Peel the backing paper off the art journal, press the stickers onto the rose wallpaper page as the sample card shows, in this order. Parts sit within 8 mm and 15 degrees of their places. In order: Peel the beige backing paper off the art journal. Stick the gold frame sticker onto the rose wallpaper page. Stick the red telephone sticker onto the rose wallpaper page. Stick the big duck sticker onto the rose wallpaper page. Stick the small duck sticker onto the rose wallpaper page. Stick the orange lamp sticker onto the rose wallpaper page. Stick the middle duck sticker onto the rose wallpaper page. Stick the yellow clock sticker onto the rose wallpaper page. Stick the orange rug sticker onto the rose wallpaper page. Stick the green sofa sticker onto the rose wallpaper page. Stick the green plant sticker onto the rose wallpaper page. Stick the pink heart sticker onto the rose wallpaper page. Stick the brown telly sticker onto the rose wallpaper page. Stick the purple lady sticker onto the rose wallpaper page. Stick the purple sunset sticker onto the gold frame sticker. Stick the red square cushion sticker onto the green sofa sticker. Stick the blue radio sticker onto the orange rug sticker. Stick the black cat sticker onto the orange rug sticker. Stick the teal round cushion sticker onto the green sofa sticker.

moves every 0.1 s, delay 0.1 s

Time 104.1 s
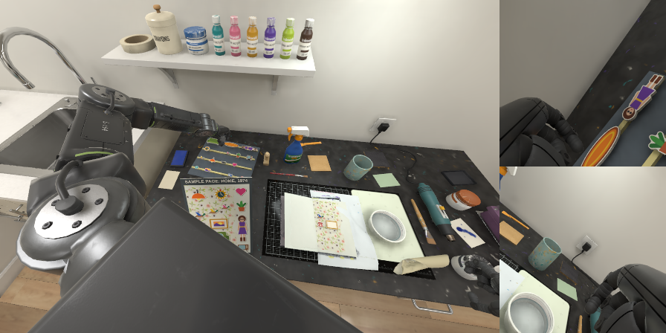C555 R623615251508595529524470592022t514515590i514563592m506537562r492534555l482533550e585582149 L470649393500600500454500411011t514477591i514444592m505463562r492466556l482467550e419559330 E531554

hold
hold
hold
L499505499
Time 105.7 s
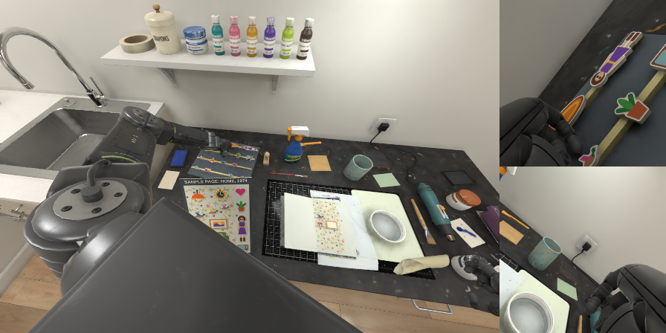C555 R623615251508596529524470592022t514515590i514563592m506537562r492534555l482533550e585582149 L470671393500600500454500411012t514477591i514444592m505463562r492466556l482467550e429574330 E531554

Lt500497500i500503500
L499500499t500495500i500505500
hold
Li500505500
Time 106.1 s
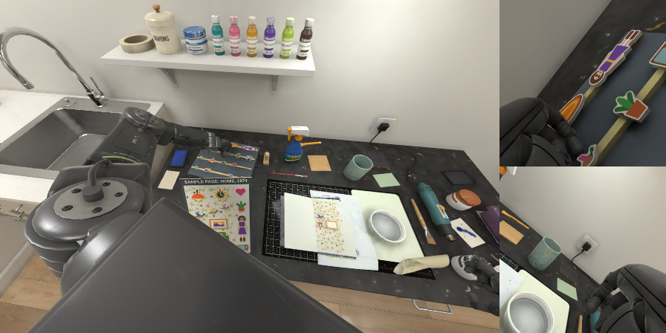C555 R623615251508596529524470592022t514515590i514563592m506537562r492534555l482533550e585582149 L470672393500600500454500411006t514474591i515447592m505463562r492466556l482467550e429574330 E531554

Li500505500
Lt500499500i501505500
Lt500501499i500502499
Lt501499498i501503497m500500499r500500498l500500499
Lt501496497i501506496m500500497l500500498
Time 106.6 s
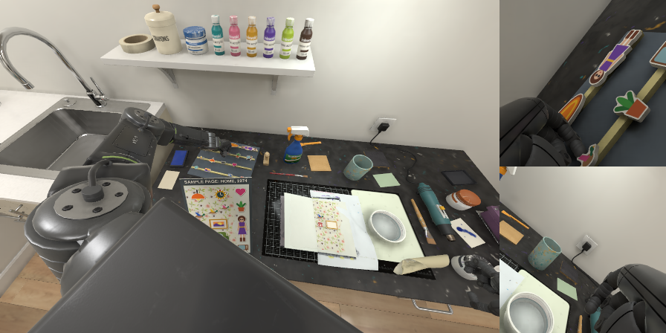C555 R623615251508596529524470592022t514515590i514563592m506537562r492534555l482533550e585582148 L470672393500600500454500411004t514473590i515450592m505463562r492466555l482467550e429574330 E531554

L500499499r500500497
Lt500494498i501506498m500500497l501500498
Lm500500497r500500498l501500498
Lt501493498r500500498
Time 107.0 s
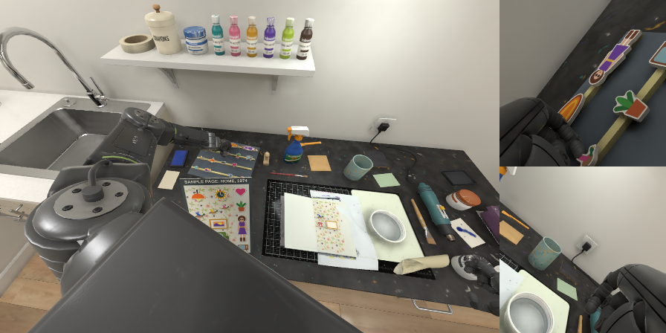C555 R623615251508596529524470592022t514515590i514563592m506537562r492534555l482533550e585582149 L470672393500600500454500411003t514473590i515452591m506463558r492466552l483467547e429574330 E531554

Lt501493498i501506498m500500497r500500498l500500498
Li501506497r500500498l500500498
hold
L499498499m500500498r499500498l500500498
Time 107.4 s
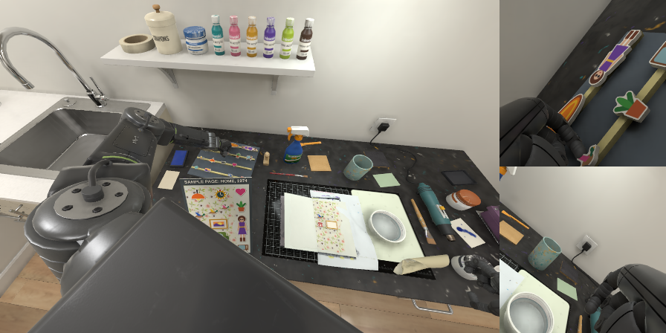C555 R623615251508596529524470592022t514515590i514563592m506537562r492534555l482533550e585582149 L470672393500600500454500411002t515472590i515452592m506463555r492467550l483467545e429574330 E531554

L499494499
L500487499
L501474498
L503462496m500499499r500499499l500499499
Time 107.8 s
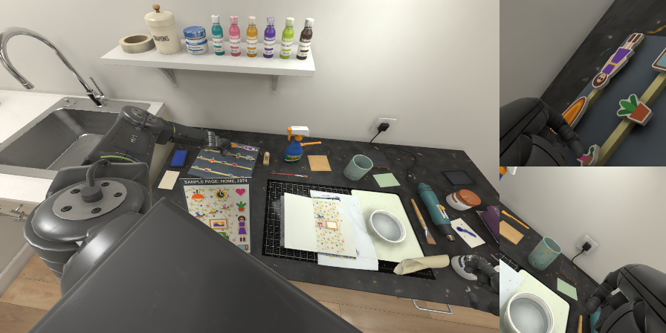C555 R623615251508596529524470592022t514515590i514563592m506537562r492534555l482533550e585582148 L470669393500600500454500411002t515472590i515452592m506463554r492467549l482467544e428573330 E531554

L513453490500499500500e480470498
L525449483500498500500e483472498
L538453475500497500500
L548459469500496500500
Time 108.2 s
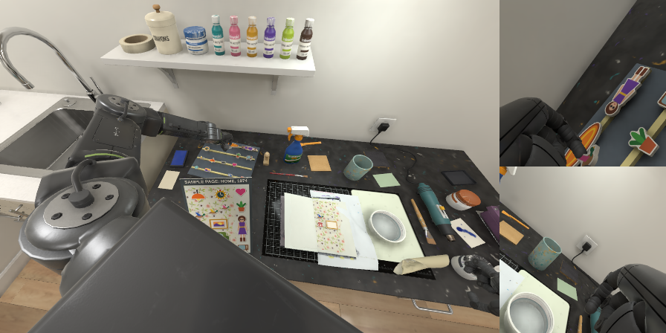C555 R623616251508596529524470592022t514515590i514563592m506537562r492534555l482533550e585583149 L475656390500600500455500411003t515472590i515452592m506462553r492466548l482466543e422565329 E531554

L555466464500496500500r500499499l500499500
L558472462500496500500
L560477461500496499500e522500511
L561482461500496499500e531502514
